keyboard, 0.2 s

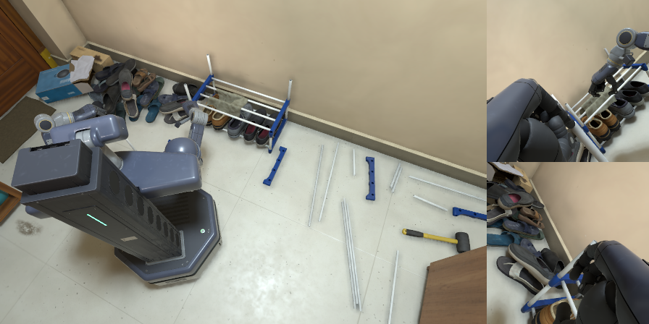R -360 1212 962, -17 94 30, -44 -34 83, 18, tips 17 23 107, 17 70 108, 6 43 74, -10 41 66, -21 39 60. L -675 1012 780, 43 87 23, -69 48 -55, 0, tips 21 -44 80, 15 -60 128, 6 -44 75, -10 -40 67, -22 -38 60. Base. Camera 1586, -5 88 48, 100 5 0

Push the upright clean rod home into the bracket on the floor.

L> f1 s1 index 0 1 -1
